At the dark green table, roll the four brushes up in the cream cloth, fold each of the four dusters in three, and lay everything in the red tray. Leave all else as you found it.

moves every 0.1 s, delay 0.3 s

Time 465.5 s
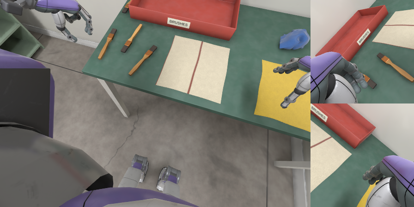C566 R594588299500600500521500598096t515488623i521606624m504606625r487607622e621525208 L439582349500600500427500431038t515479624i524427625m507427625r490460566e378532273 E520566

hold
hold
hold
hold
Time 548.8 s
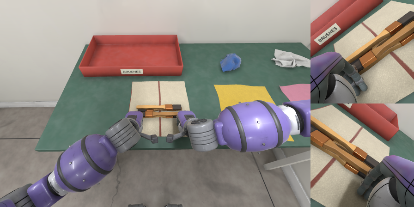C555 R526633311500600500500500600030t515524624i521569626m504569625r488570622e596555283 L482633311500600500500500400030t515476624i521431625m504431625r488430622e421598244 E500555

R500503500 L500503500500500500500t501489498i500505499m500503499
Ri500501500
Lt500497500i500503500m500502500r500502500
L500502499t499502501i500500501
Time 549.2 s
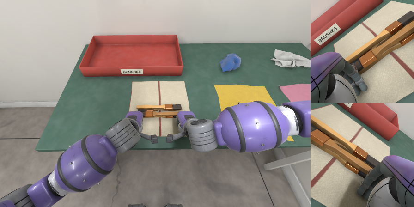C555 R526633312500600500500500600030t515524624i521569625m504569625r488570622e596556284 L482633311500600500500500400028t515474624i521432625m504431625r487434622e421598244 E500555

Lt499504501r500502500
Lr500502500
hold
Rt500504500i500496500m500496500r500495500 Lt500494499i500504499m500503500
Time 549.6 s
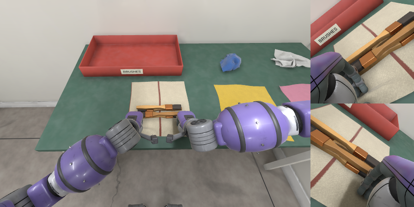C555 R526633312500600500500500600030t515524624i521569625m504569625r488570622e596556284 L482633311500600501500501400018t516467623i521435625m504434624r487437622e421598243 E500555

Lt502482494i500511497m500506498
Rt500504500i500495500m500495500r500495500 Lt504470487i499518494m500510497r500501500
R501502500t500504500i500495500m500495500r500495500 Lt504473487i499517494m500509497r500502500
Ri500496500m500495500r500495500 Li499515494m501507498r500503500
Rt500504500i500495500m500495500r500494500 L500502500t503479489i499516494m501505499r500504500
